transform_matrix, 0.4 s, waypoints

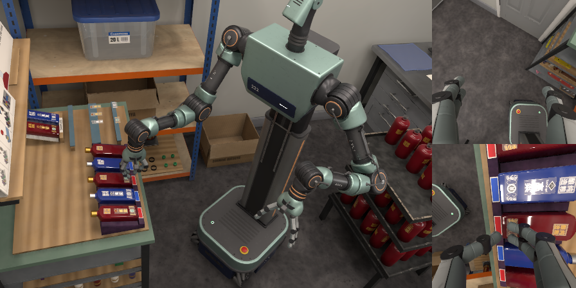R 572 -275 100, 9 -6 -99, 85 -51 11, 9, tips 0 -13 136, 12 14 147, -12 13 147. L 422 310 212, 43 0 -90, 0 -100 0, 126, tips 0 75 145, 12 -74 147, -12 -74 147. Base. Camera 1190 547 1331, -58 -41 -71, -67 73 13
right matrix: 0.514 0.853 0.088 0.572 0.858 -0.511 -0.058 -0.275 -0.004 0.106 -0.994 0.100; gripper: 0.009; thumb: 0.000 -0.013 0.136; index: 0.012 0.014 0.147; middle: -0.012 0.013 0.147
left matrix: 0.902 0.003 0.433 0.422 0.003 -1.000 -0.001 0.310 0.433 0.002 -0.902 0.212; gripper: 0.126; thumb: 0.000 0.075 0.145; index: 0.012 -0.074 0.147; middle: -0.012 -0.074 0.147
base: 0.000 0.000 0.000

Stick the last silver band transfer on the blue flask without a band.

right matrix: 0.514 0.853 0.089 0.557 0.858 -0.511 -0.058 -0.295 -0.004 0.106 -0.994 0.112; gripper: 0.045; thumb: 0.000 -0.030 0.129; index: 0.012 0.032 0.131; middle: -0.012 0.032 0.131
left matrix: 0.901 0.003 0.433 0.421 0.003 -1.000 0.000 0.310 0.433 0.002 -0.901 0.212
